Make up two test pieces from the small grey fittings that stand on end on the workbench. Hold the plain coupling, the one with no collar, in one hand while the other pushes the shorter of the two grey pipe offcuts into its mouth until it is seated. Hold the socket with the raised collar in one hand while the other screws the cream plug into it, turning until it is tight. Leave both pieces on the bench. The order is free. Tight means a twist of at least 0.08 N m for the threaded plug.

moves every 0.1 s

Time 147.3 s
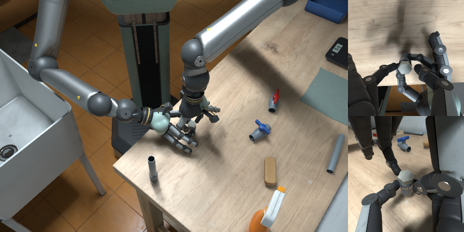C555 R514725392593538497498496400021t500480644i523578645m500519646r477578645e385699437 L514720391500600500426500433033t500526645i523398629m500475646r477401632e569616429

Lt500495500m500510500
L500499502500503500500t500495500m500504500
L500499501499514500500t500499500m500501500
L500499501499524500500t500494498i500501501m500507497r500498498
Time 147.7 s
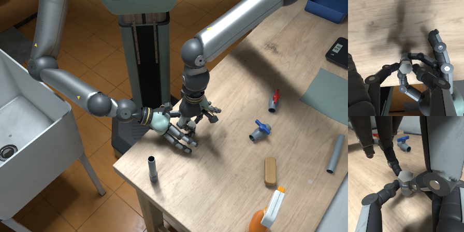C555 R514725392593538497498496400021t500480644i523578645m500519646r477578645e385699437 L514720391500600500420500441024t500521645i523398629m500479647r477401632e569615429

L499499501500521500500t500494498i500502502m500510497r500499499
L499500501500513500500t500493498i500503502r500499499
L499500501500510500500i500504503m500511497r500501500
L500499501500509500500t500493498i500504503m500512497r500501501
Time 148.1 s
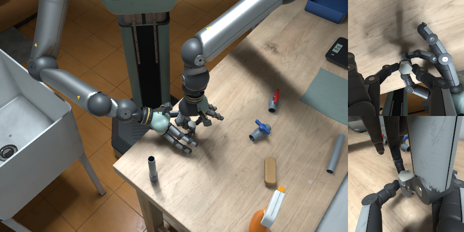C555 R514725392593538497498496400021t500480644i523578645m500519645r477578645e385699437 L514720391500600500407500462022t500520645i523401632m500480646r477403634e568614429

L500499501500508500500t500492498i500506505m500513496r500501501
L499499501500508500500t500491497i500506505m500514495
L499500501500506500500i500506504m500515494
L499500501500504500500t500490496i500502501m500517493
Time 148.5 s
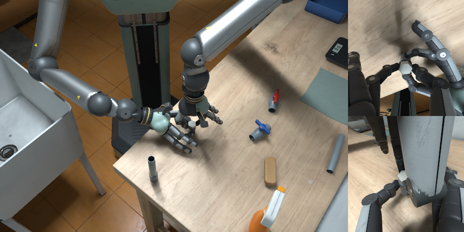C555 R514725392593538496498496400021t500480644i523578645m500519645r477578645e385699437 L514720391501600500404501473021t500519645i523407637m500481646r477405636e568614429

L500499501500503500500t500489496i500501500m500518493
L500499501500503500500t500488496i500502501m500519493
L499499501500504500500t500487495m500520492
L499499501500504500500t500486495m500521492
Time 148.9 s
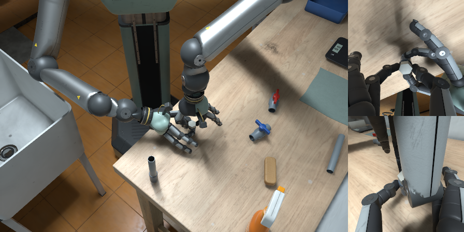C555 R514725392593538496498496400021t500480645i523578645m500519645r477578645e385699437 L514720391501600500403501477020t500519645i523410638m500481646r477405635e567613429

L499499501500503501500m500523491
L500499501500503501500t500485494i500501501m500524490r500501500
L500500501499503500500t500484493i500502501m500525489r500501501
L500500501499503500500m500526488
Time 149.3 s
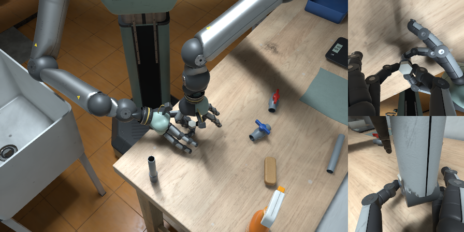C555 R514725392593538496498496400021t500480645i523578645m500519645r477578645e385699437 L514720391500600500402500481020t500519644i523411639m500481646r477406636e568613429

R500499501500500500500 L500499501500500500500t500483493i500502501m500527488r500504502
Rt500527487m500460477 Lt500482493i500502501m500529487r500502501
hold
Lt500481492i500502502m500531485
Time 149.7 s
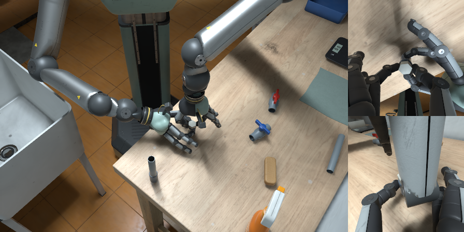C555 R514724392593538496498496400021t500480645i523578645m500519645r477578645e385699437 L514720391500600500402500481020t500518644i523414640m500481646r477412640e568613429

R499499501
Lt500479491i500503502m500533484r500496497
L499499501500502500500t500479490i500502501m500534482
L499499501500504500500
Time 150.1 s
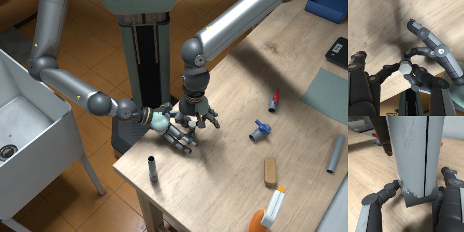C555 R514724392593538496498496400021t500480645i523578645m500519645r477578645e385699437 L514720391500600500401500483019t500518644i523416642m500481646r477412641e568613429

L500499501500504500500t500477489i500502501m500535481r500497498
L500499501500505500500m500537480
L500499501500504500500t500476488i500503501m500538479r500498498
L500499501500502500500
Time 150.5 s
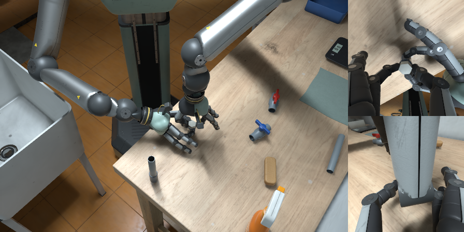C555 R514724392593538496497496400021t500480645i523578645m500519645r477578645e385699437 L514719391500600500401500488019t500518644i523418643m500481646r477412641e568613429

L500499501500502500500t500474487i500503501m500539477r500499499
L500499501500500500500m500540476
hold
Li500502501
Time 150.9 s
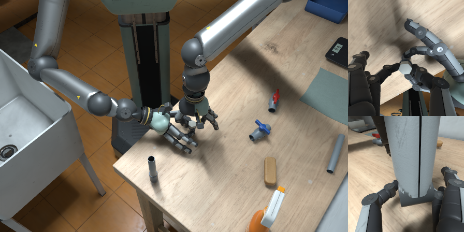C555 R514724392593538496497496400021t500480645i523578645m500519645r477578645e385699437 L514719391500600500401500488019t500518644i523421644m500481646r477415642e568613429

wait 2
L499499501500502500500
L499499501500503500500
L500499501500504500500
L500499501499504500500
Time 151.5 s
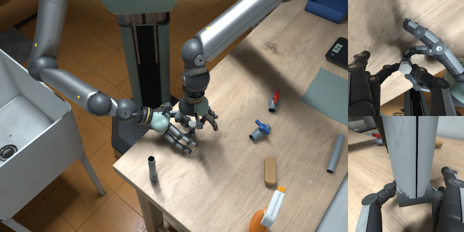C555 R514724392592538496497496400021t500480645i523578645m500519645r477578645e385699437 L514719391500600501400500491019t500518644i523422645m500481646r477415642e568613429

hold
L500499501500501500500
L500499501500500500500
hold
hold
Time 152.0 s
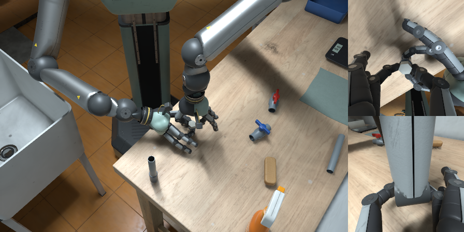C555 R514724392592538496497496400021t500480645i523578645m500519645r477578645e385699437 L514719391500600500400500492019t500518644i523422645m500481646r477415642e568613429

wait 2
R499499501500500500500t500525488m500464481
Rt500512496m500482494
Rt500499500m500499500
Rm500501500
hold
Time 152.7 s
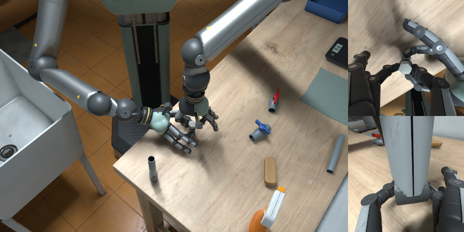C555 R514724392592538496497496400026t500477645i523578645m500521646r477578645e385699437 L514719391500600500400500492019t500518644i523422645m500481646r477415642e568613429

Rt500500499 Lr500496498
Rt500499500m500501500 Lt500480491i500502501m500533483r500497498
Rt500494499i500505498m500505500r500504498 Lt500486495i500505502m500524490r500499499
Rt500489500i500514492m500511501r500514492 Lt500489496i500503501m500520492
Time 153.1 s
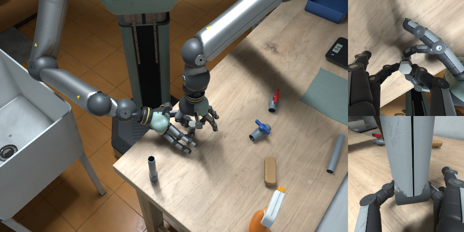C555 R514724392592538496497496400031t500475645i523580644m500524646r477580644e385699437 L514719391500600500400500493019t500518644i523424646m500481646r477413641e568613429

Rt500491500i500515491r500514492 Li500501500r500502501
R500499501i500513491m500506500r500514492 Li500498499r500503501
Ri500512491m500501500r500512491
Rt500499500i500509493r500510492 Lr500503501
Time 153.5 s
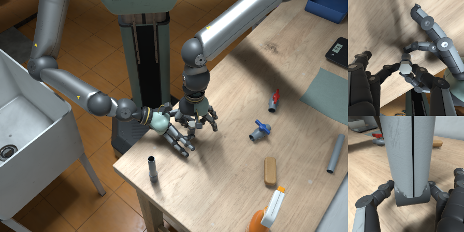C555 R514724392592538496497496400045t500468645i523597634m500531646r477597634e385699437 L514719391500600500400500493020t500519644i523424645m500481646r477417643e568613429

R498498501 Lr500504502
R495497501i500504497 Li500499500r500505502
R490496501r500502498
R486494502
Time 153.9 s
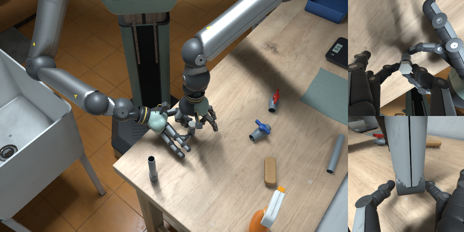C555 R511723392592538496497496400045t500468645i523602629m500531646r477602630e383699438 L514719391500600500400500493020t500519644i523422645m500481646r477422645e568613429

R482491502 L500497501
R479489502 L500493501
R475486502 L505486498499500500500
R472481502 L513479495499499500500
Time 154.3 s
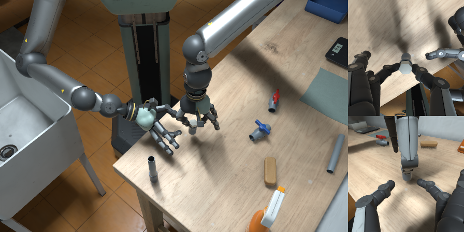C555 R501718392592538496497496400045t500468645i523602629m500530646r477602629e375696440 L516715390500600499400500493020t500519644i523422645m500481646r477422645e569611430

R471478502 L524476490498498500500
R471478502 L534479485497498499500
R477483501 L542486481497497499500
R485488501 L545493478497497499500
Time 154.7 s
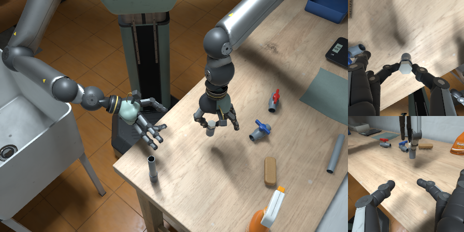C555 R490710393592538496497496400045t500468645i523602629m500530646r477602629e365691442 L532708383501600495401500488020t500519644i523422645m500481646r477422645e576607436

R492493501 L546498477497497499500
L546499476497497499500
R500499501 L546499476496496499500
L545499476497496499500t500487495m500522491e508511502
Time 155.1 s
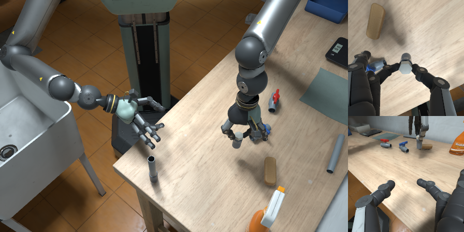C555 R488709393592538496498496400045t500468645i523602629m500530646r477602629e363690442 L552707371502600491401501483020t500519644i523422645m500481646r477422645e582609440

L545499474498497499500t500488496m500520492
L544499473498497499500
L543499472497497498500t500487495m500521491
L543499472497497499500t500488496m500520492e491515487
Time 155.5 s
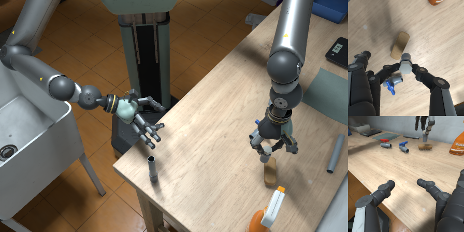C555 R488709393592538496498496400045t500468645i523602629m500530646r477602629e363690442 L572707359504599488402502479020t500519645i523422645m500481646r477422645e582613439

L540502474499497499500t500486494m500523490e487519485
L538506477499497499500t500488496m500520492e480519479
L530513480500498499500t500486494m500523490
L523521485501498500500t500488495m500521491
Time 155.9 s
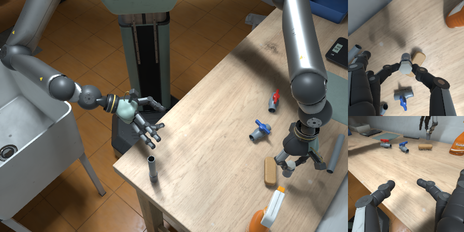C555 R488709393592538496498496400045t500468645i523602629m500530646r477602629e363690442 L588712349504599489403502476020t500519645i523422645m500481646r477422645e575621431

L515523489501498501500t500486495m500523490
L511520493501499500500t500488496m500520492r500501500
L506515496
L502509500500500500500
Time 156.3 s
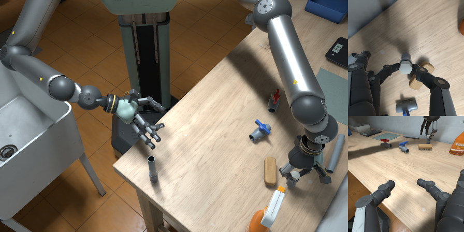C555 R488709393592538496498496400045t500468645i523602629m500530646r477602629e363690442 L592721345504600491403501474020t500519645i523422645m500481646r477423645e564633424

L500506502r500499500
L499506503
L499504503
L499502502
